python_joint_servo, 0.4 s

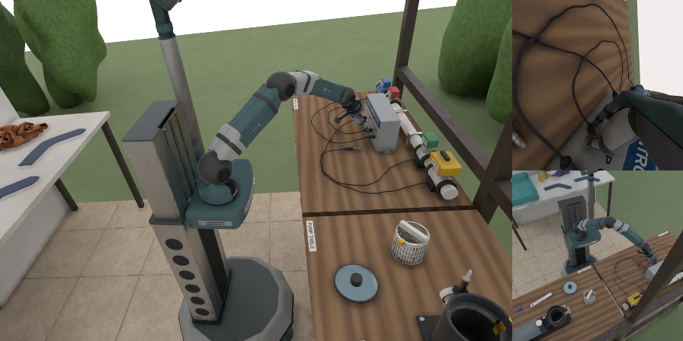R joints -44 52 69 19 -65, 611 494 55, 60 -18 -78, -3 97 -25, 6, tips 15 31 124, 18 60 126, 6 45 62. Torso joints 547. Base. Camera 368 -789 839, -17 77 -61, 99 13 -11
arm.servo_j([-0.763, 0.906, 1.210, 0.334, -1.132])
arm.gripper.move(0.006)
arm.move_thumb(0.015, 0.031, 0.124)
arm.move_index(0.018, 0.060, 0.126)
arm.move_middle(0.006, 0.045, 0.062)
torso.move(0.547)
base.move(0.000, 0.000, 0.000)

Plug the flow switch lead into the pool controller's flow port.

arm.servo_j([-0.763, 0.904, 1.213, 0.333, -1.132])
arm.gripper.move(0.021)
arm.move_thumb(0.015, 0.021, 0.124)
arm.move_index(0.016, 0.072, 0.125)
arm.move_middle(0.006, 0.045, 0.070)
